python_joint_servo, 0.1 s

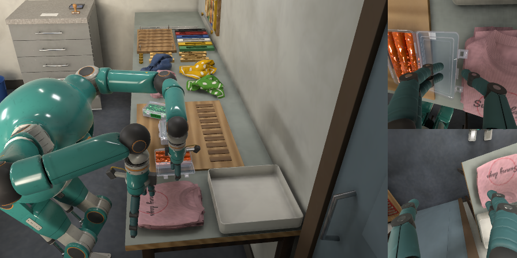R joints 152 98 -103 101 -69 99 122, 475 -380 221, 0 0 -100, 0 100 0, 126, tips 0 -75 146, 12 74 147, -12 74 147. L joints 126 29 -81 78 -83 98 2, 506 -27 64, -5 19 -98, 26 -95 -20, 34, tips 0 26 145, 12 -24 146, -12 -25 147. Torso joints 325. Base. Camera 695 -1035 933, -10 83 -55, 99 14 2
right.servo_j([2.648, 1.718, -1.802, 1.764, -1.199, 1.729, 2.133])
right.gripper.move(0.126)
right.move_thumb(0.000, -0.075, 0.146)
right.move_index(0.012, 0.074, 0.147)
right.move_middle(-0.012, 0.074, 0.147)
left.servo_j([2.191, 0.501, -1.415, 1.365, -1.444, 1.707, 0.035])
left.gripper.move(0.034)
left.move_thumb(0.000, 0.026, 0.145)
left.move_index(0.012, -0.024, 0.146)
left.move_middle(-0.012, -0.025, 0.147)
torso.move(0.325)
base.move(0.000, 0.000, 0.000)

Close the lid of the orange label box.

left.servo_j([2.180, 0.518, -1.419, 1.394, -1.450, 1.697, 0.043])
left.move_index(0.012, -0.025, 0.146)
